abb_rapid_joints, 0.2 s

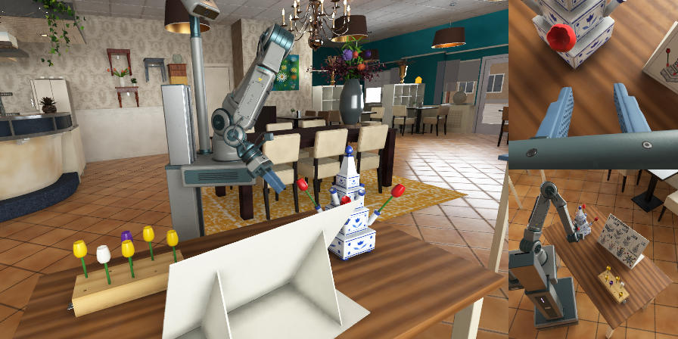R joints 36 41 -49 146 -66 -67 -166, 250 -343 204, 63 -27 -73, -28 -95 11, 42. Torso joints 587. Base. Camera 184 -1215 487, -2 97 -24, 100 1 -4
MoveAbsJ [35.8,41.1,-49.0,145.6,-65.9,-67.1,-166.5], vmax, fine, tool0;
g_MoveTo 41.6;
Set_torso [587.0];
Set_base [0.0,0.0,0.0];

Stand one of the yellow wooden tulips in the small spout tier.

MoveAbsJ [33.6,37.0,-53.7,145.8,-71.1,-57.7,-157.1], vmax, fine, tool0;
